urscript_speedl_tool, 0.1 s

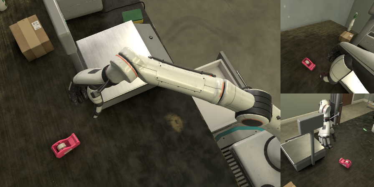R -212 928 354, -18 89 -41, -79 12 61, 64, tips 21 24 176, 29 109 178, 5 109 177, -18 110 173, -39 113 155. Camera 1912, -2 92 40, 100 2 0

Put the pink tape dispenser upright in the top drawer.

speedl(in_tool([0.169, 0.028, 0.146, -0.38, 0.09, 0.35]), a=5)
rq_move(135)
set_thumb([0.000, 0.000, 0.000])
set_index([0.000, 0.000, 0.000])
set_middle([0.000, 0.000, 0.000])
set_ring([0.000, 0.000, 0.000])
set_little([0.000, 0.000, 0.000])
